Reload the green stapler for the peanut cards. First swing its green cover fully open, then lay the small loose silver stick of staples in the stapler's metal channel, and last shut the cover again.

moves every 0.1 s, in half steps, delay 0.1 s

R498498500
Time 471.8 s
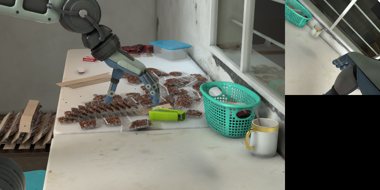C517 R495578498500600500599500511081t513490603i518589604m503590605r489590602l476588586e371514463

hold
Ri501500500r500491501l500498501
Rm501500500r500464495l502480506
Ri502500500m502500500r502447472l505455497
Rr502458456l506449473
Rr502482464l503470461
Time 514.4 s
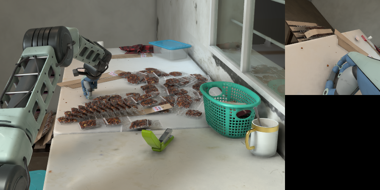C517 R448639688500600500462500593011t514523590i515556590m505537556r492534551l482533546e437564567

Ri500496500m500500498r500500498l500501498
hold
R499500496
R499498496
R500492498t500504499r500501499l500501499
R500486498
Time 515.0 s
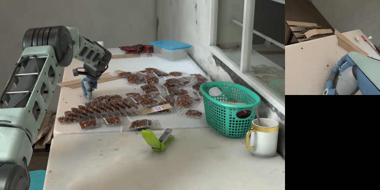C517 R448639688500600500462500593011t514523590i514556591m505537555r492534549l482534544e437564567

R500476498
R500470498i501495499r499501500
R500470498
R498474499
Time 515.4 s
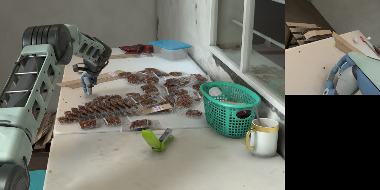C517 R448634688500600500462500593011t514523590i515555592m505537555r491535548l482535544e437562566

R498482499
hold
R500494498
hold
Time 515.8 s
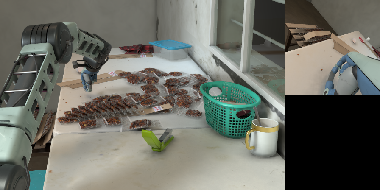C517 R448632688500600500462500593011t514523590i515555592m505537555r491535548l482535544e437562565

hold
hold
R501488496
R504474491
R508454484
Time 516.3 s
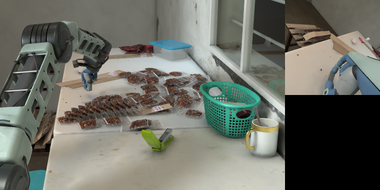C517 R448630687500600500462500593011t514523590i515555592m505537555r491535548l482535544e437560565

R511438477
R517434469e497454472
R523438459500504500500
R533450442502510500500
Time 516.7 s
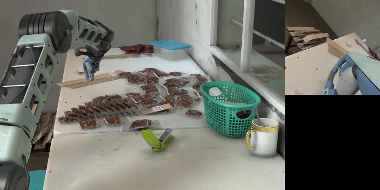C517 R452617681500600500464500593011t514523590i515555592m505537555r491535548l482535544e437551558

R545462423502516500500
R556474408504520499500
R558484401504524499500
R562486394504526501500e503428421
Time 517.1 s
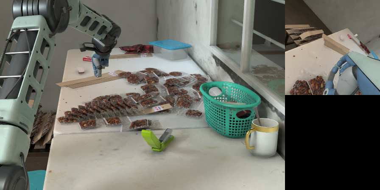C517 R464611662500600503478497597011t514523590i515555592m505537555r491535548l482535544e439533543

R560486394502524501500
R562486394502524500500
R561488398504524499500
R563488396504526499500
